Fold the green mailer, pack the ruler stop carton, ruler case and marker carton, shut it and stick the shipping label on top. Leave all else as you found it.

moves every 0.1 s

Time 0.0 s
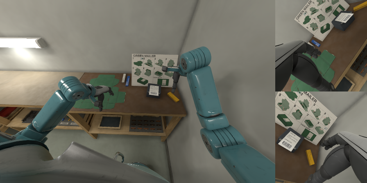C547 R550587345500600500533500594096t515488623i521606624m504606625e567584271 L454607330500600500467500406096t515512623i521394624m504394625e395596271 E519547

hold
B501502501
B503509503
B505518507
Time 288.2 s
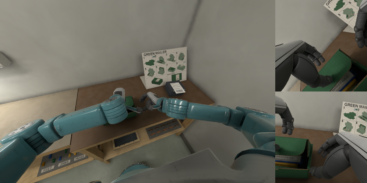C547 R504610326446584505500493600040t515520624i521574625m504574625e603582287 L477603327491596526514527405040t515481624i521426625m504426625e415580273 E484547

R483512539498487488500 Lt500499499
R482515546498487488500
R483517544498488488500 Lt500499500
R488517530498491491500
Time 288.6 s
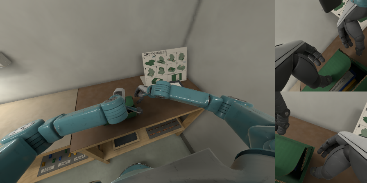C547 R498617344462592494481499598040t515520624i521574625m504574625e592580298 L477603327492596526514527405040t515480624i521426625m504426625e415580273 E484547

R494515515499494495500
R498510506500497498500
hold
Lt501500500
hold
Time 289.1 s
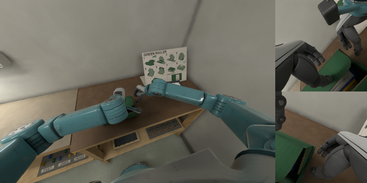C547 R497621346465593491476500597040t515520624i521574625m504574625e589580301 L477603327492596526514527405039t515480624i521426625m504426625e415580273 E484547

R500501499
R493506497
R487511495
R489514496e490506501 Lt500501500
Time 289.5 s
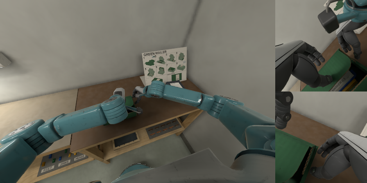C547 R494623345465593491477500597040t515520624i521574625m504574625e586582300 L477603327492596526514527405039t515480624i521426625m504426625e415580273 E484547

R494514498
R497512500
R499511499 L500501500
R500513498 L500506501501500501500
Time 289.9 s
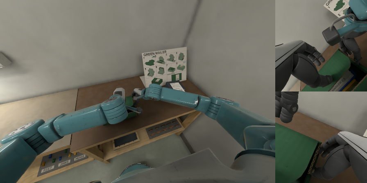C547 R492627345464593492477500597040t516519624i521574625m504574625e585583301 L477603327492596527514527405040t515480624i521426625m504426625e414580273 E484547

R501515497 L499511502502500501500
R500515497 L499514504
Rt498500501 L498515505
Rt497500501 L497516506
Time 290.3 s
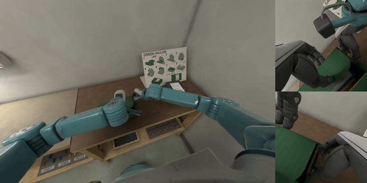C547 R493627345464593491476500597039t517520624i521574625m504574625e585583301 L476608328491595528514529405042t515482624i521425625m504426625e414582272 E484547

L497516508t500496500i500502500m500501500e497501498
Rt497499501 L496515510t500491499i500504500m500502500
Rt497499501 L495513512t500491499
Rt496498501 L495511512
